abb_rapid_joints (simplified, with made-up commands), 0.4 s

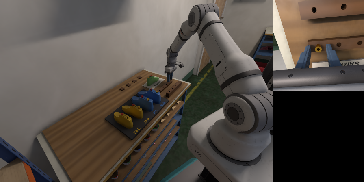R joints 111 54 82 0 44 -41, -162 -590 50, 0 0 -100, 94 35 0, 34. Torso joints 574. Base. Camera 462 78 589, -34 -74 -58, -88 47 -8
MoveAbsJ [110.6,53.6,82.1,0.1,44.2,-41.1], v10, fine, tool0;
g_MoveTo 33.8;
Set_torso [574.4];
Set_base [0.0,0.0,0.0];

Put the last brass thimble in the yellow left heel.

MoveAbsJ [110.6,53.8,82.0,0.1,44.1,-41.1], v10, fine, tool0;
g_MoveTo 0.0;
Set_base [-0.1,0.0,0.0];
